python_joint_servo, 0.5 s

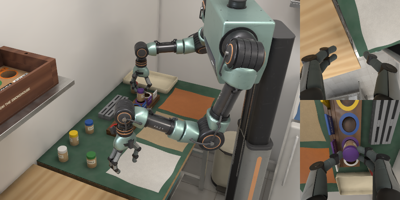R joints -8 40 96 39 -86 31, 381 -440 104, 0 0 -100, 89 -45 0, 31, tips 0 -24 145, 12 24 146, -12 25 147. L joints 8 -3 105 -3 -113 37, 449 224 179, 0 0 -100, -80 -61 0, 66, tips 0 42 146, 12 -41 146, -12 -41 146. Torso joints 901. Base. Camera 410 1232 1106, -4 -84 -54, -100 4 2
right.servo_j([-0.142, 0.691, 1.678, 0.684, -1.509, 0.541])
right.gripper.move(0.031)
right.move_thumb(0.000, -0.024, 0.145)
right.move_index(0.012, 0.024, 0.146)
right.move_middle(-0.012, 0.025, 0.147)
left.servo_j([0.141, -0.047, 1.835, -0.050, -1.970, 0.638])
left.gripper.move(0.066)
left.move_thumb(0.000, 0.042, 0.146)
left.move_index(0.012, -0.041, 0.146)
left.move_middle(-0.012, -0.041, 0.146)
torso.move(0.901)
base.move(0.000, 0.000, 0.000)

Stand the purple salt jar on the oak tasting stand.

right.servo_j([-0.136, 0.684, 1.664, 0.681, -1.507, 0.530])
right.gripper.move(0.016)
right.move_thumb(0.000, -0.009, 0.139)
right.move_index(0.012, 0.011, 0.142)
right.move_middle(-0.012, 0.012, 0.143)
left.servo_j([0.140, -0.047, 1.836, -0.049, -1.970, 0.638])
left.move_thumb(0.000, 0.043, 0.146)
